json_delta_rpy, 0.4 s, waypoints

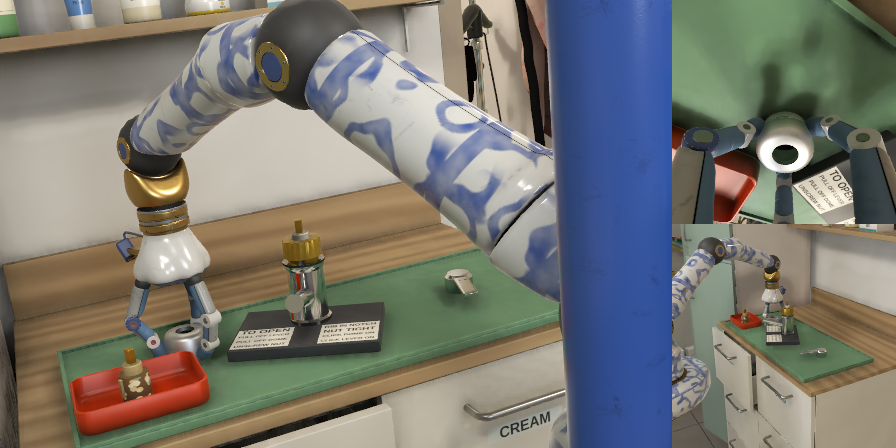R 624 166 907, -1 0 -100, -15 -99 0, 46, tips 0 -30 146, 28 17 146, -26 15 146. Base. Camera -303 412 1278, 86 -44 -25, -48 -87 -12

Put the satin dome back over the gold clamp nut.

{"arm": {"position": {"x": 0.1, "y": 0.2, "z": 7.7}, "grip": 0.22, "thumb": {"thumb_x": 0.0, "thumb_y": 29.9, "thumb_z": -14.4}, "index": {"index_x": -37.0, "index_y": -22.1, "index_z": -23.0}, "middle": {"middle_x": 36.6, "middle_y": -21.2, "middle_z": -24.4}}, "base": {"forward": -0.1, "left": 0.0, "turn_left": 0.0}}
